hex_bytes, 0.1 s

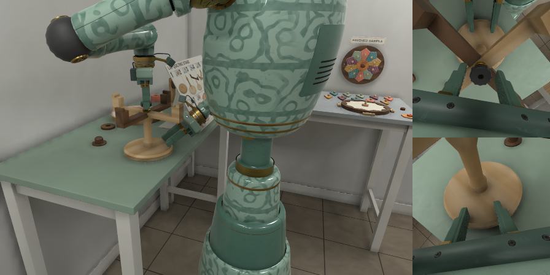R -129 399 938, -77 56 -30, -36 0 93, 44. L -191 260 916, 0 100 -1, 17 -1 -99, 50. Base. Camera 434, 1 38 92, 100 -2 0

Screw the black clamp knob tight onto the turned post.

8008008008008008009937FB8038018017FF7F7E80800800800
